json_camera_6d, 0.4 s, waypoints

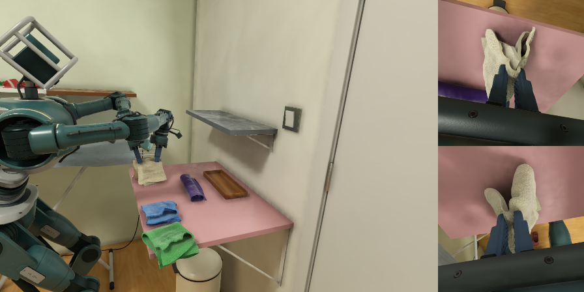R -297 62 1184, -22 95 21, 40 29 -87, 10. L -372 65 1154, 17 91 38, -41 -29 87, 11. Base. Camera 490, 7 -96 -26
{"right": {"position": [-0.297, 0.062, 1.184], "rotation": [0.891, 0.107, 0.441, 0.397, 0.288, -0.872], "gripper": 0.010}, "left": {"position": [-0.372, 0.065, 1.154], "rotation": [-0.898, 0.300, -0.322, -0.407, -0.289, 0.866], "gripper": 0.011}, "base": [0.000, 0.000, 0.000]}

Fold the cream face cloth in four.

{"right": {"position": [-0.308, 0.030, 1.206], "rotation": [0.891, 0.102, 0.442, 0.384, 0.349, -0.855], "gripper": 0.005}, "left": {"position": [-0.383, 0.033, 1.175], "rotation": [-0.899, 0.298, -0.321, -0.415, -0.346, 0.842], "gripper": 0.006}, "base": [0.000, 0.000, 0.000]}
